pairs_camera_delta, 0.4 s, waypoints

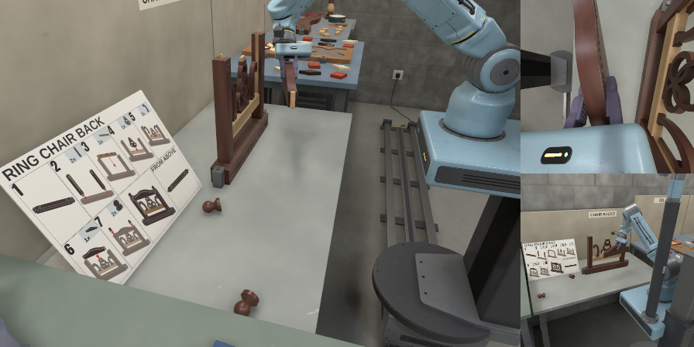R 72 -287 1050, 1 99 -11, -100 1 1, 23. Base. Camera 573, 1 -85 -53

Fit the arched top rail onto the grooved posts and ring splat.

position x=-76 y=-116 z=-63 rotation rx=+2.8 ry=+10.2 rz=+6.6 grip=-23
